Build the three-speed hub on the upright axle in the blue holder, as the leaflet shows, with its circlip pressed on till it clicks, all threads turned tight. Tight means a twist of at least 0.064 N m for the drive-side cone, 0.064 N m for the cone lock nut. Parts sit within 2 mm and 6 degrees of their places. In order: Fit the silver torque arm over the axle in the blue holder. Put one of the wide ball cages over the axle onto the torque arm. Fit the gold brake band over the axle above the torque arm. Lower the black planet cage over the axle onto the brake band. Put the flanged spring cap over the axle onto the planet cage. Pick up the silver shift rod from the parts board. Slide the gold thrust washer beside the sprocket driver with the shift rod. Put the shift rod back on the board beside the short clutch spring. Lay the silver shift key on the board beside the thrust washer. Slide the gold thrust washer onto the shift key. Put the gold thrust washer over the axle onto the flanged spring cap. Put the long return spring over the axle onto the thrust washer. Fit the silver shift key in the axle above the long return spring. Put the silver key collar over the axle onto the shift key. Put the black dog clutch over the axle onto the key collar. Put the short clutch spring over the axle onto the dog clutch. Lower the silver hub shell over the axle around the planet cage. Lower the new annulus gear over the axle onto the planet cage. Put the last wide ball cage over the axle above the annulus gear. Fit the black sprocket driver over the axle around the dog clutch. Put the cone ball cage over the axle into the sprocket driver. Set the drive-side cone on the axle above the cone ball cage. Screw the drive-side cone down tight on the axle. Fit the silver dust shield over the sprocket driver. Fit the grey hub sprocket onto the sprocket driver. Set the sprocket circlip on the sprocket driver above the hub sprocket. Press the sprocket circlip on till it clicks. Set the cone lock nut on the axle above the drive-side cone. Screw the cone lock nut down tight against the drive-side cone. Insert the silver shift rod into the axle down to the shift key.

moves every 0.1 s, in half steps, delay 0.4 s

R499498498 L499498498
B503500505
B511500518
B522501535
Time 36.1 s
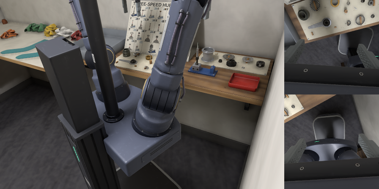C536 R544571474500600500562500422110e528527399 L477589564500600500562500422110e427529504

R503502501 B532503551
B539504562
B542504568
B543504571
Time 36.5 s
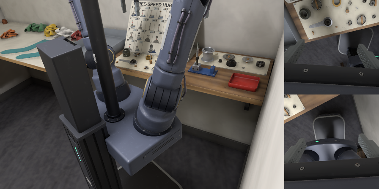C536 R544570477500600500565500424110e529527401 L474588565500600500565500424110e427530504

B540504566
B535503556
B525501540
B515500524
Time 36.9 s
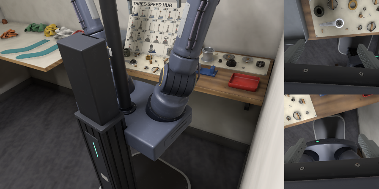C536 R546571503500600500577500436110e544527423 L462589578500600500577500436110e425530508

hold
hold
hold
L502500499
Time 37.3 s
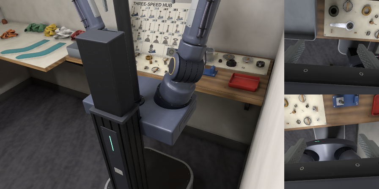C536 R543571524500600499585500448110e554527446 L449589586500600500586500448110e423529511

hold
hold
hold
R507506496500498500500 L502506495498500501500
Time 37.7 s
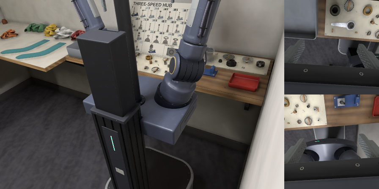C536 R543571524500600500586500449110e554527449 L449589585500600500586500449110e423529511

R517514494500494500460 L507518492496500502460
R535526489500488500460 L512534487493500504460
R549536486500482500460 L517550480490500507460
R565550483500476500500 L521566476487500509500
R578562481500472500500 L528582470485500510460
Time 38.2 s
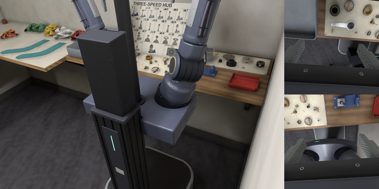C536 R543571525500600500586500449110e554527449 L449589585500600499586500449110e423529512

R586570479502468499500 L528590468483500511460
R589572477502468499500 L529594465481500512468
R591572476502466499460 L530594467481500512500
R590570479500468500460 L530594467480500510500
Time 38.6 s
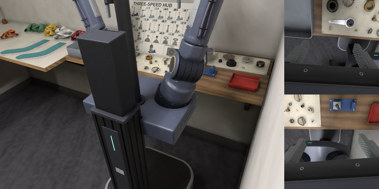C536 R553579523500600499591500460110e557528445 L452599582496600492586500449084e425530515

R592572478499466498500 L530594467480500510500
R590572479499466498500 L530594467481500512500
R589572477502466499500 L529590469481500512500
R587570478502468499500 L527586468483500511500
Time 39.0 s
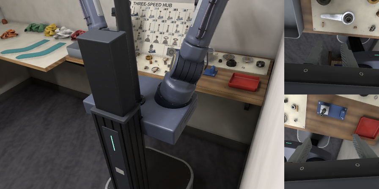C536 R573595518500600500599500484071e560529441 L459621575487597478586500449038e432533527

R591572476502468499500 L524576472484500508500
R587570478500466500500 L519560479488500506500
R586570479500468500500 L513540486493500504500
R582566481501470497500 L506524490496500502500
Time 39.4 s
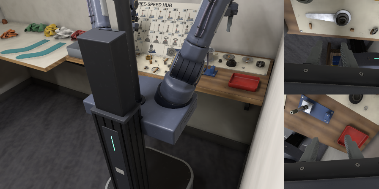C536 R589608515500600500600500505053e563530443 L464638570480592466586500449038e439538538

R573558481501472497500 L504512494498500501500
R557544484501478497500
R538530492502486499500 L499498498
R524518494500490500500
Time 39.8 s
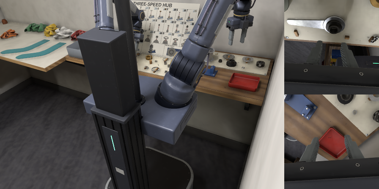C536 R607623510499600500596501527053e570533449 L469651565475587458586500449038e447545547

R510508497
hold
R499498498
hold
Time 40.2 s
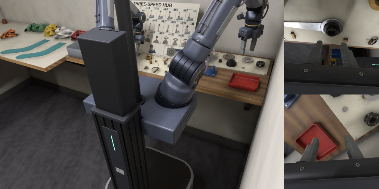C536 R620634508500600500591500542053e577538453 L469652565474587457586500449038e448546548

hold
hold
R497498499
R496496497 L497498499
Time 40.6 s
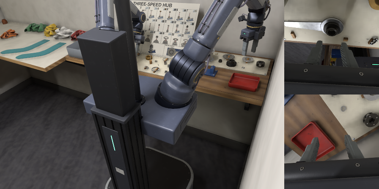C536 R621635507500600500590500544053e578539454 L469652565474587457586500449038e448545548

hold
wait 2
L499506498
L499514498
L496522497
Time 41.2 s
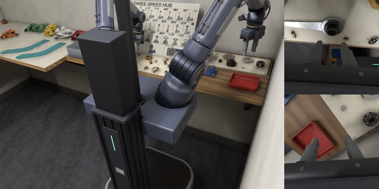C536 R621634507500600500590500544053e577538453 L469652565474587457586500449038e448545548

L496528497
L497528499
L499520498
L500512500
L499506498500500500462
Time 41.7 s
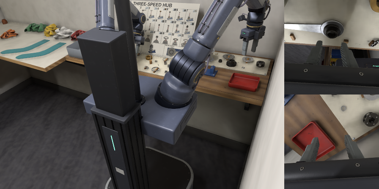C536 R621634507500600500590500544053e577538454 L469655565474587457586500449038e448547549

hold
hold
hold
L499500498
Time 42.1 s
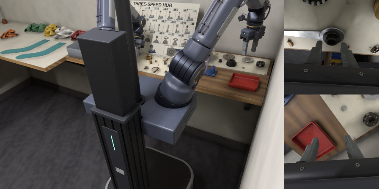C536 R621634507500600500590500544053e577538454 L469659564474587457586500449038e449549552

hold
L499498498
L499494498
L499486498
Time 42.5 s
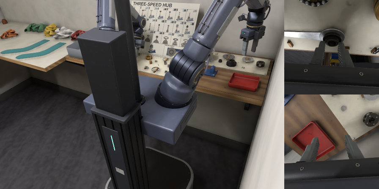C536 R621634507500600500590500544053e577538453 L469660565474587457586500449026e450549552

L503474496500506500500
L511462495500512500500
L521452489500524500500
L533446485500538500500
L545448479500552500500
L555450476500562500500
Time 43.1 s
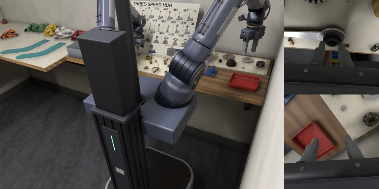C536 R621634507500600500590500544053e577538453 L469657564474587457585500448026e449548551

L565452474501570502500
L567456473501572502500
L570458474500574500500
L570458474500574500500
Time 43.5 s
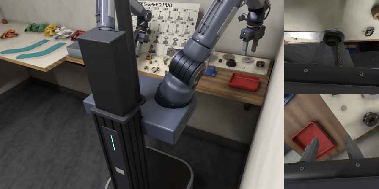C536 R621634507500600500590500544053e577538453 L475648562465587465570500429026e452543546

L570458474500572500500
L572456474500574500500
L575456475500574500500
L575458475500574500500
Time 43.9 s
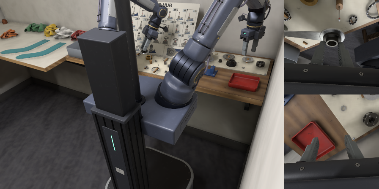C536 R621634507500600500590500544053e577538454 L489638557452587487526500403026e459541540

L574458474500574500500
L576458473500574500500
L576458473500572500500
L578458472500572500500
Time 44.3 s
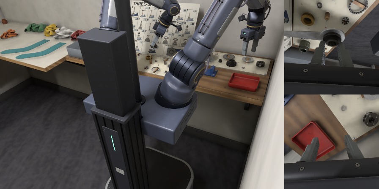C536 R621634507500600500590500544053e577538454 L504630552452586513474500403026e466539535

L579456471500574500500e511498490
L578460472499572498500e508500494
L579464471499574498500e509500495
L580470468502572499500e509502495
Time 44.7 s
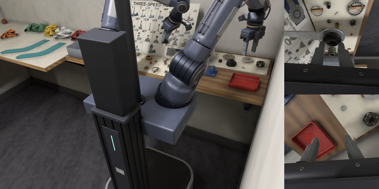C536 R621634507500600500590500544053e577538454 L520622547464586535429500429026e470538531

L581476465502574499500
L578484465500572500500
L573496467499568498500
L565508469499562498500
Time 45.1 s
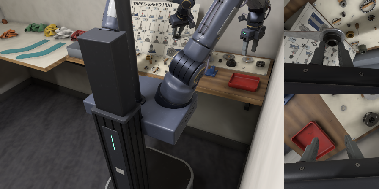C536 R621634507500600500590500544053e577538454 L537614541486587548404499474026e472537529

L551514476499550498500
L536516482500536500500
L520516487500522500500
L510514493499512498500
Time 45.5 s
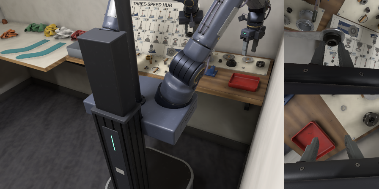C536 R621634507500600500590500544053e577539453 L554611534512587549403499524026e475539529

L501508497
hold
hold
hold
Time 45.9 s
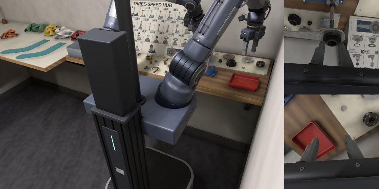C536 R621634507500600500590500544053e577539453 L563614530524587544413499550026e478541531

hold
hold
L496496500
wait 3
L496502497
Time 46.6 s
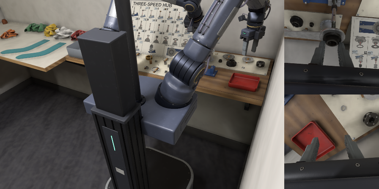C536 R621634507500600500590500544053e577539453 L563615530526587543414500552026e478541531

L496506497502500499500
L495514498
L496520500
L496532500
L497542499
L497552499
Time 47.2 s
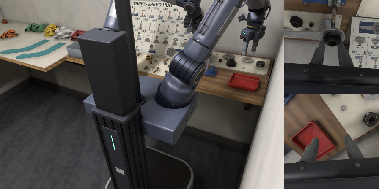C536 R621634507500600500590500544053e577539453 L563616530526587543414500552026e478541531

L499556498500502500500
L497558499e527522513
L496560497
L497560499
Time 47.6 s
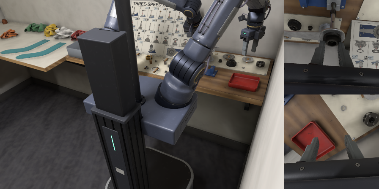C536 R621634507500600500590500544053e577539453 L563623530526586543414500552026e480543532

L497558499
R497498499 L497554499
L495550498
L496540497
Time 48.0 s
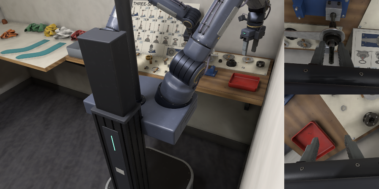C536 R621634507500600500590500544053e577538454 L563637530526586543415500552026e487548534

L497528499
L497516499
L497508499
hold
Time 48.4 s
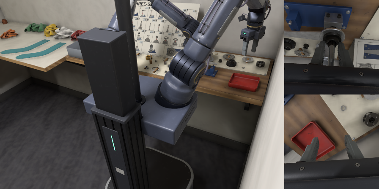C536 R621634507500600500590500544053e577538454 L563647530526586543415500552026e491551534

hold
L497500499500500500510
L497500499500500500509
hold
